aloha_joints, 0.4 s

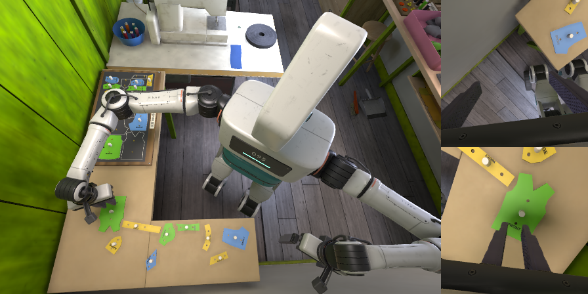R joints 87 59 -89 78 -91 89 149, 515 -414 65, -1 0 -100, 77 -63 -1, 26. L joints 142 70 -121 133 -65 93 -121, 301 280 200, 0 0 -100, 0 -100 0, 128. Torso joints 299. Base. Camera 440 -27 958, -39 -14 -91, -51 86 9
[2.486, 1.226, -2.104, 2.328, -1.135, 1.628, -2.108, 1.00, 1.514, 1.027, -1.548, 1.367, -1.589, 1.545, 2.596, 0.20, 0.299, 0.000, 0.000, 0.000]

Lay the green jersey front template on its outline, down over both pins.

[2.485, 1.227, -2.105, 2.328, -1.135, 1.628, -2.108, 1.00, 1.458, 0.935, -1.557, 1.252, -1.611, 1.474, 2.574, 0.20, 0.299, 0.000, 0.000, 0.000]
